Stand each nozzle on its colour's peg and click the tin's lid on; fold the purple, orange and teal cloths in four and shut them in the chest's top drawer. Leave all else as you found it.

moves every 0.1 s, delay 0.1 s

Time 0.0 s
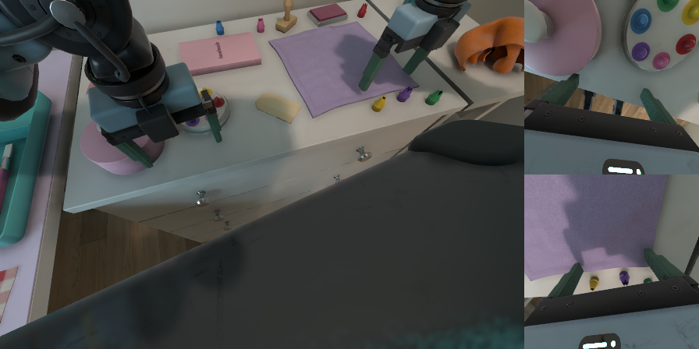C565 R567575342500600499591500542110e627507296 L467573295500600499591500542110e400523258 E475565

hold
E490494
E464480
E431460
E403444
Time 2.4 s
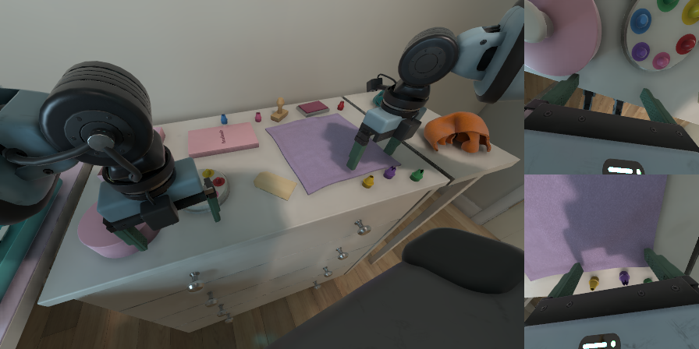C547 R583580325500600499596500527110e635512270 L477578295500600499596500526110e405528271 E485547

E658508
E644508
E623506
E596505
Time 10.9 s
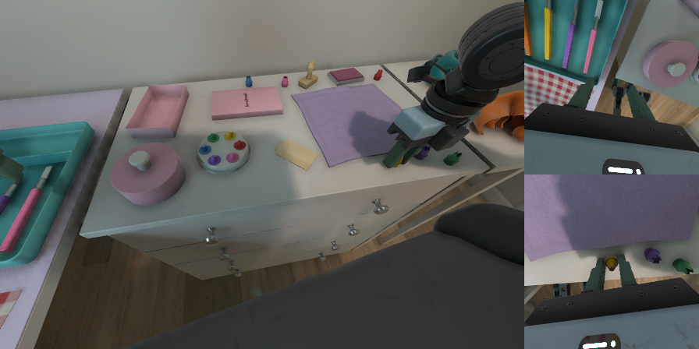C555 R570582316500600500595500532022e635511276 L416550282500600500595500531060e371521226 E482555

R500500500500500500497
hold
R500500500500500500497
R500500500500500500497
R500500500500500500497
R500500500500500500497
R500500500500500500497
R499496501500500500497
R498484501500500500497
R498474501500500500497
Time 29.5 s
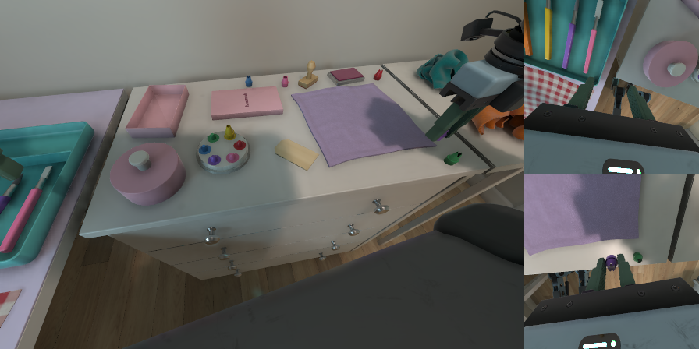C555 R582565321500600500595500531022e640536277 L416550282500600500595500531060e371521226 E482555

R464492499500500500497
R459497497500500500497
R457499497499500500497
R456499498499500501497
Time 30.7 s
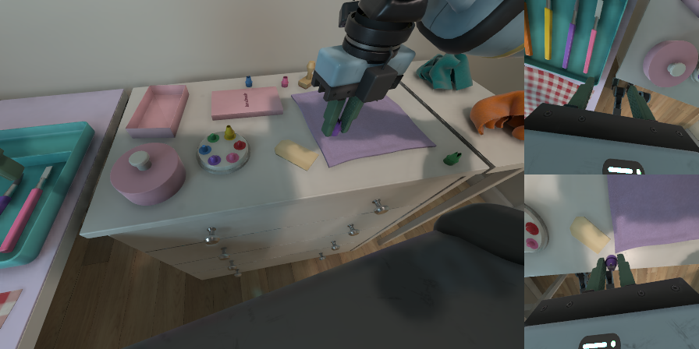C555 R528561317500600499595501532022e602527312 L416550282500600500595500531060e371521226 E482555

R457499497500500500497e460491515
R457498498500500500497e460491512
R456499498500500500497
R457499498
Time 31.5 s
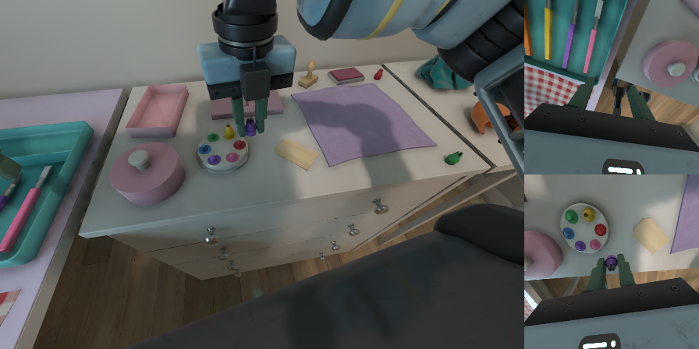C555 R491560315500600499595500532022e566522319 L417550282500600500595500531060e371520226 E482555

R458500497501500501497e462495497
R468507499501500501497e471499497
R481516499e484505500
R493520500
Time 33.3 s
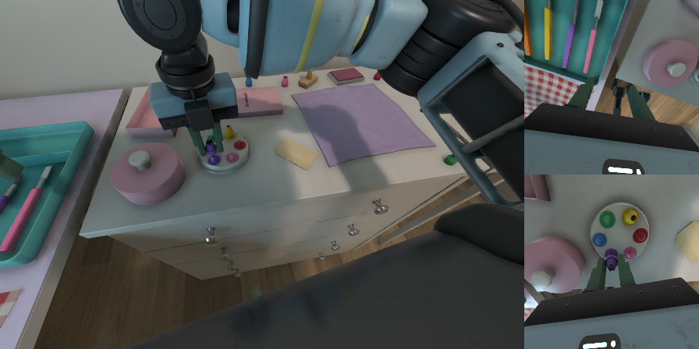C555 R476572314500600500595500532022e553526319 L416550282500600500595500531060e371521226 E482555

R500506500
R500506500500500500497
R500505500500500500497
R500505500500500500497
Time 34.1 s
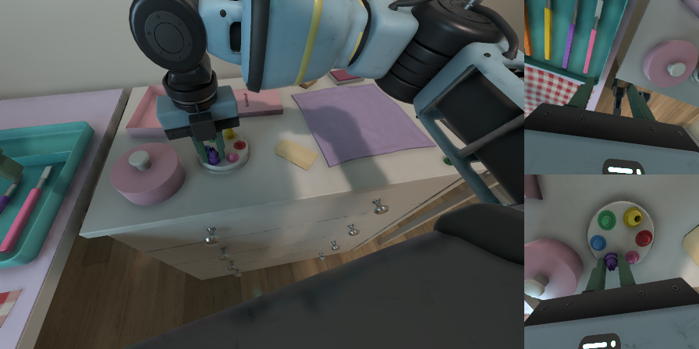C555 R476577314500600500595500532022e553530319 L416550282500600500595500531060e371521226 E482555

R500504500500500500497
R500500500
hold
R500500500500500500497
R500500500500500500497
R500500500500500500497
R500500500500500500497
R500500500500500500508
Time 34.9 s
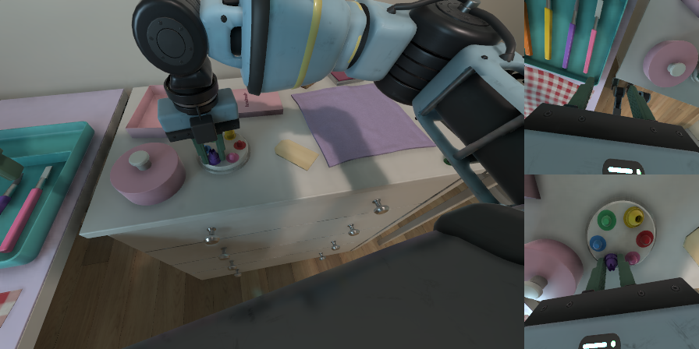C555 R476577314500600500595500532022e553530320 L416550282500600500595500531060e371521226 E482555

hold
hold
hold
R500490500
R501478500
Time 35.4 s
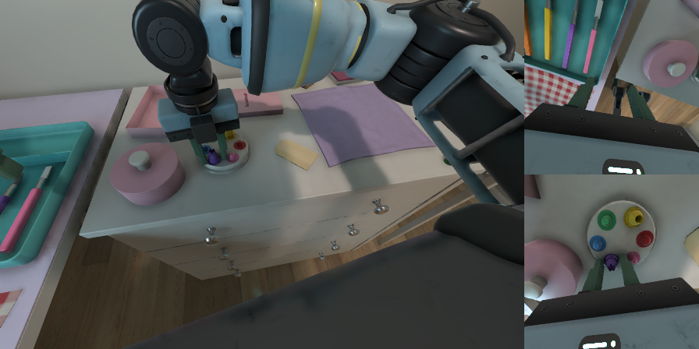C555 R476577314500600500595500532030e553529319 L416550282500600500595500531060e371521226 E482555

R503469500
R508467500500499500508
R519476501
R531488501500498500500
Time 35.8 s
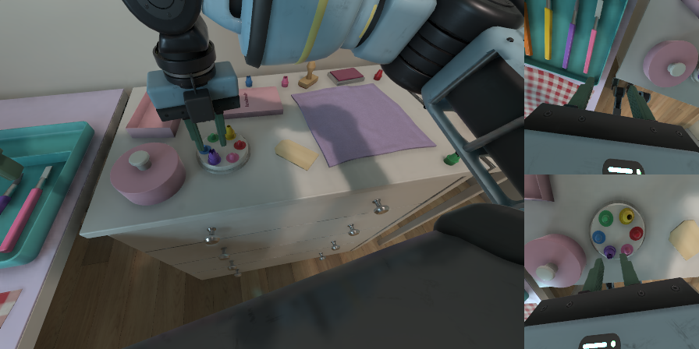C555 R479564314500600500595500533038e557524319 L416550282500600500595500531060e371521226 E482555

R540497502500497499500e538498503
R543500502500497499500
R545501502500497500500
R545502501499497500500
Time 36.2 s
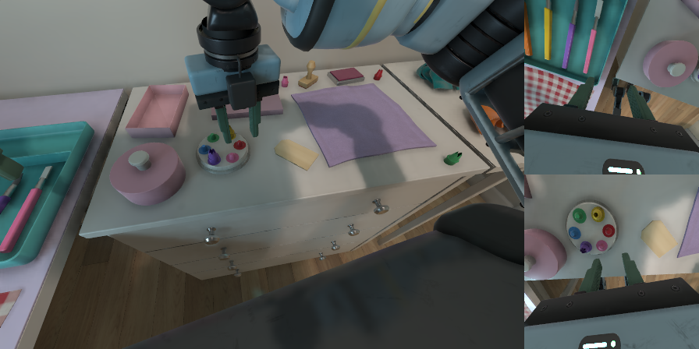C555 R496563315500600500593500536038e574524319 L416550282500600500595500531060e371521226 E482555

R545502501499497500500
R544501502500497499500
R545501502500497499500e543503488
R544501501500497499500e544502485
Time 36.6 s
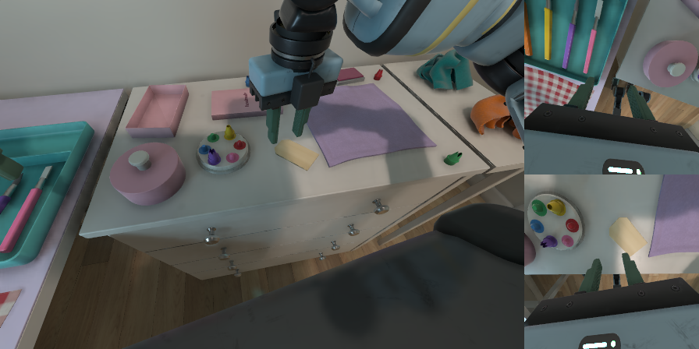C555 R515563316500600500591500541038e593527316 L416550282500600500595500531060e371521226 E482555

R544501501500497500500
R545501502500497500500
R545502502500497499500
R545501502500497499500
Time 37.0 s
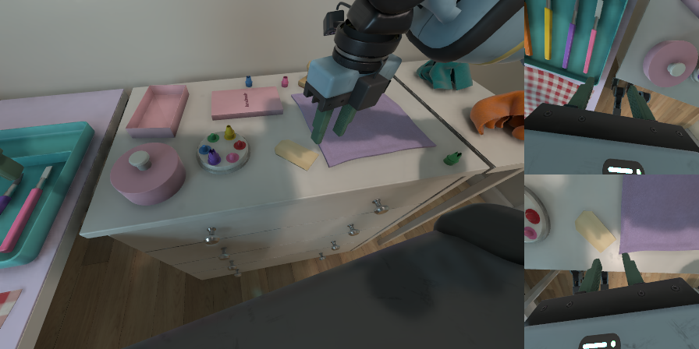C555 R535564317500600500589500545038e611530307 L416550282500600500595500531060e371521226 E482555

R544501502500497500500
R544501502500497500500
R544501501500497499500
R544501501500498499500
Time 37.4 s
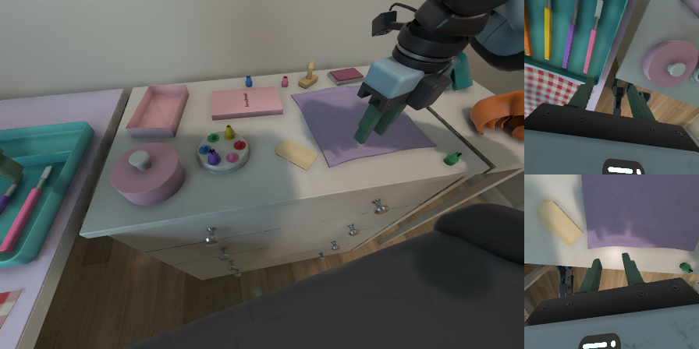C555 R554564318500600500587500549038e627533295 L416550282500600500595500531060e371521226 E482555

R544501502500497499500
R544501502500497499500
R545501502500497500500
R544502501500497500500
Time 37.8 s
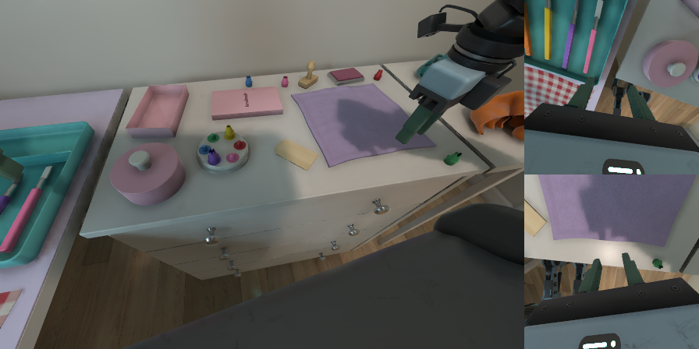C555 R573565319500600500585500553038e638536281 L416550282500600500595500531060e371521226 E482555

R543505500500497499500
R541508499500496499500
R536512498500495500500
R529515497500494500500
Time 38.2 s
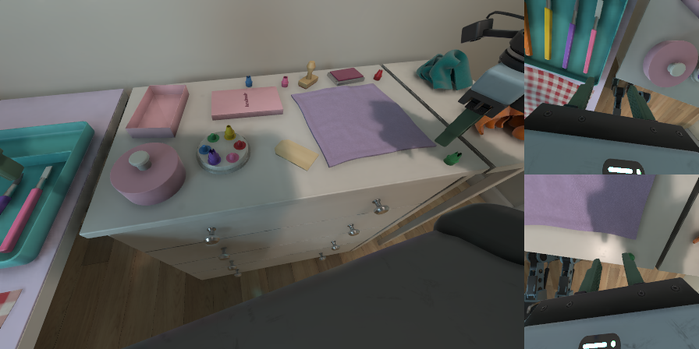C555 R591567319500600500582500557038e645537266 L416550282500600500595500531060e371521226 E482555

R522513497500495499500e508504479
R515509498501497499500e505505487
R508505499
R502502499500499500500
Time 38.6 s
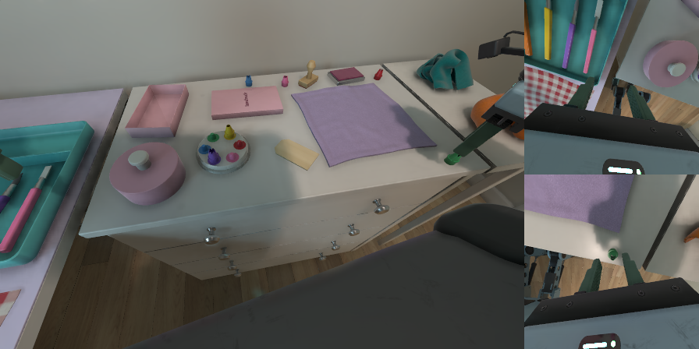C555 R600572317500600500578500562038e647538259 L416550282500600500595500531060e371521226 E482555

hold
hold
hold
R500502500
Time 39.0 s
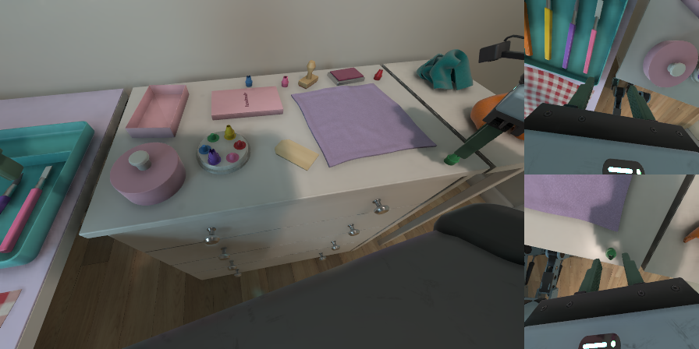C555 R600572317500600500578500563038e647538259 L416550282500600500595500531060e371521226 E482555

R500504500
R500506500500501500500
R500506500
R500506500
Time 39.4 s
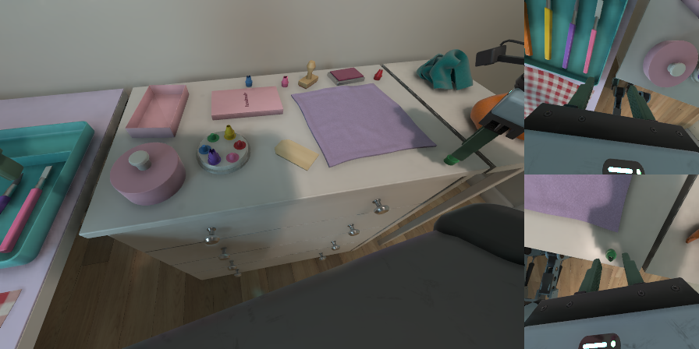C555 R600575317500600500578500562038e647538259 L416550282500600500595500531060e371521226 E482555

R499506500
R499506500
R500505500
R500505499
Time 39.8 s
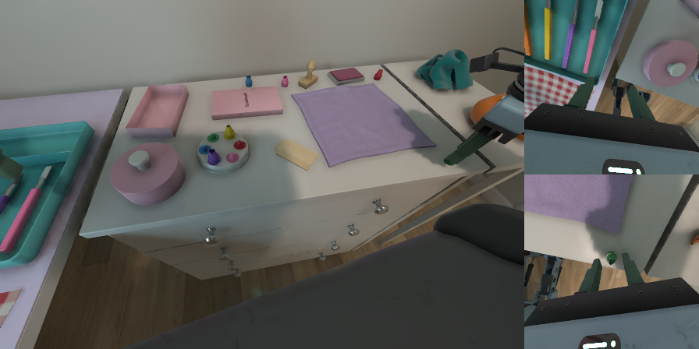C555 R600577317500600500578500562038e647538258 L416550282500600500595500531060e371521226 E482555

R500506499
R500506500
R500505500
R500505500
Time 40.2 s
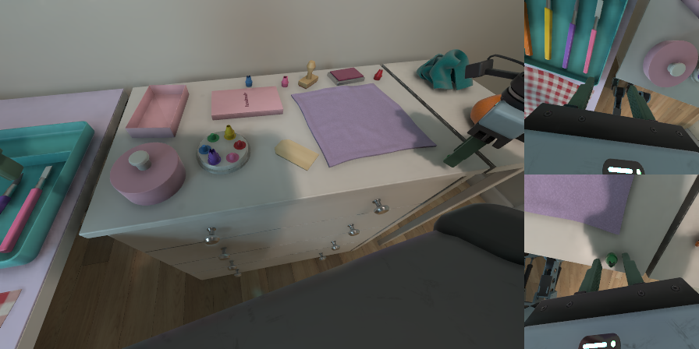C555 R600579317500600500578500562038e647538258 L416550282500600500595500531060e371521226 E482555

R500505500
R500504500
R500503500
R500501500
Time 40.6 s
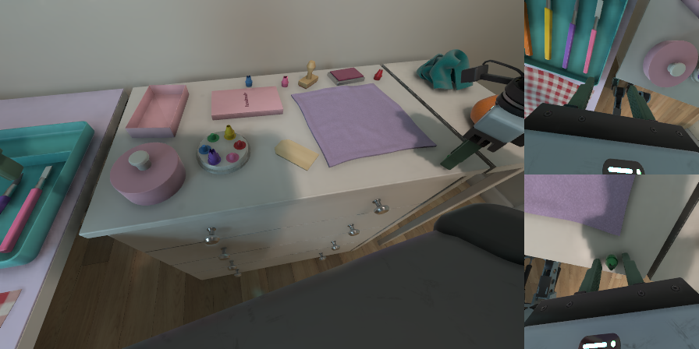C555 R600581317500600500578500562038e648538257 L416550282500600500595500531060e371521226 E482555

hold
hold
R500500500500500500497
hold
R500500500500500500497
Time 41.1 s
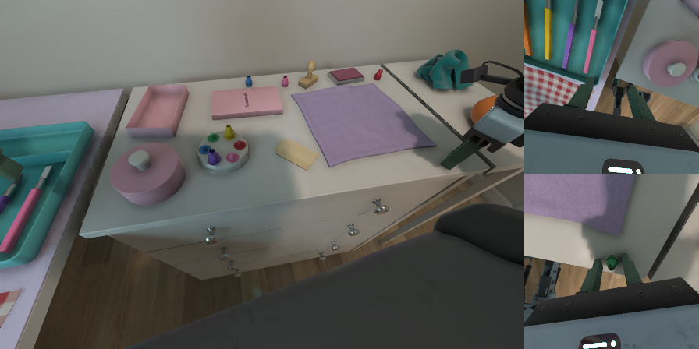C555 R600581317500600500578500562035e648538257 L416550282500600500595500531060e371521226 E482555

hold
R500500500500500500497
hold
R500500500500500500497
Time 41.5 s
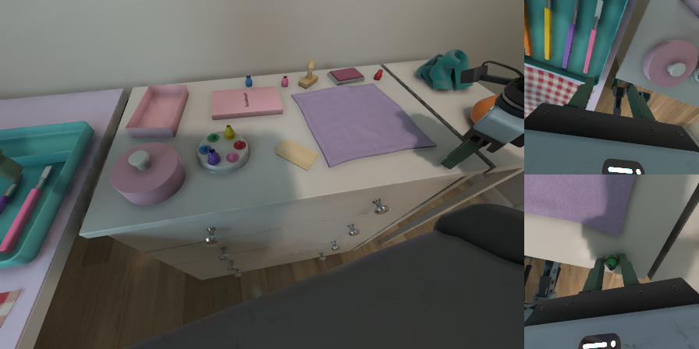C555 R600581317500600500578500562029e648538257 L416550282500600500595500531060e371521226 E482555

hold
R500500500500500500497
hold
R500500500500500500497
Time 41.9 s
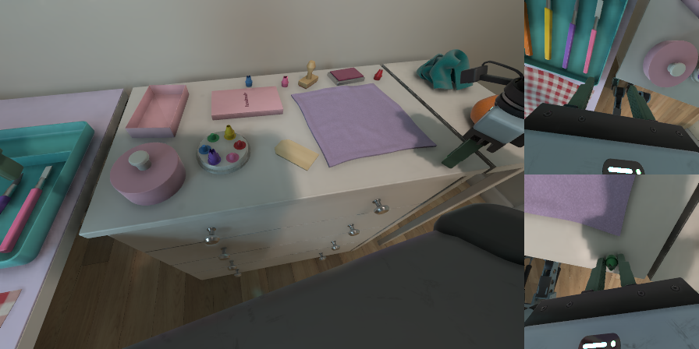C555 R600581317500600500578500562021e648538257 L416550282500600500595500531060e371521226 E482555

hold
R500500500500500500497
R500500500500500500497
R500500500500500500497
R500500500500500500497
R500500500500500500497
R500500500500500500497
R500500500500500500497
R500494500500500500497
R500484500500500500497
R499473500500500500497
R498464500500500500497
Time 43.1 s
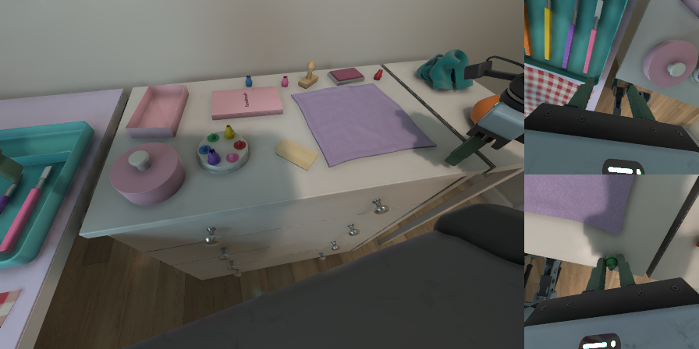C555 R600577317500600500578500562021e647538259 L416550282500600500595500531060e371521226 E482555

R491465501500500500497
R482473502500499500497
R471484503500498500497
R461492504500497500497
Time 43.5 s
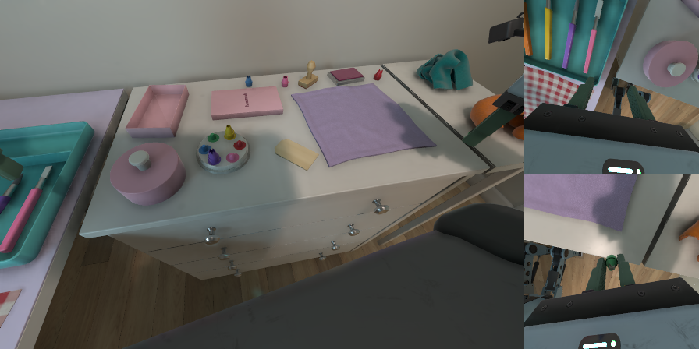C555 R594563318500600500578500563021e644537268 L416550282500600500595500531060e371521226 E482555

R456498505500497500497
R455499505499497501497
R455499505499497501497e479493536 Le500501500
R455499506500497500497e476491535
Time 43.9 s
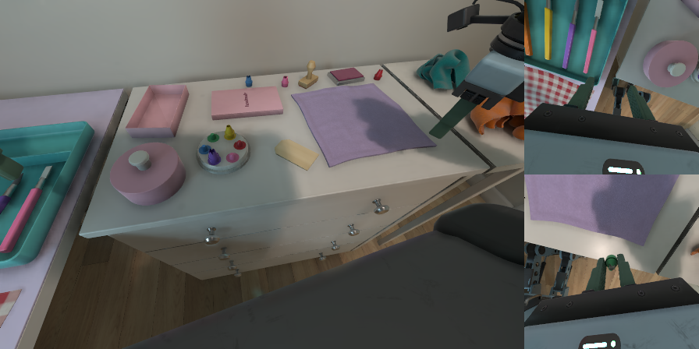C555 R576562319500600500575500566021e636535284 L416550282500600500595500531060e371521226 E482555

R454499506501497500497
R454500505500497501497
R455499505500497501497
R455499506500497501497
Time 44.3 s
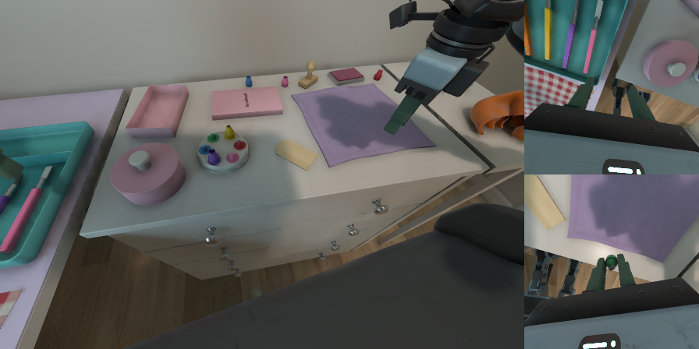C555 R556562322500600500572500569021e623532299 L416550282500600500595500531060e371521226 E482555

R454499506500498500497
R455499505500497500497e463491526
R454499505500497500497e465484521
R455498505500497501500e463484518 Le500498499
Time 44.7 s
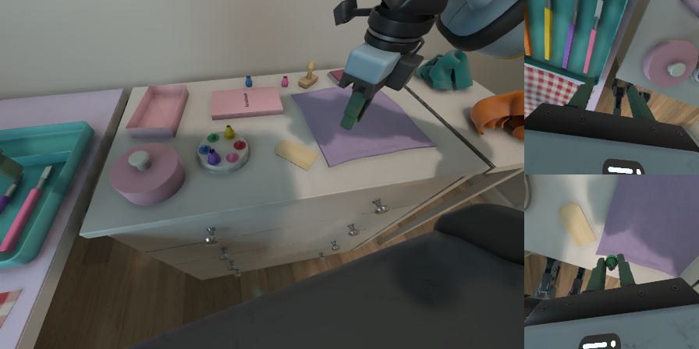C555 R536561324500600500569500572021e607528310 L417550282500600500595500531060e371520226 E482555

R455498505500497501500e461489517
R456500505500497500500e459495516
R454498506501497500497e458495514
R455499505501497501497e457495511
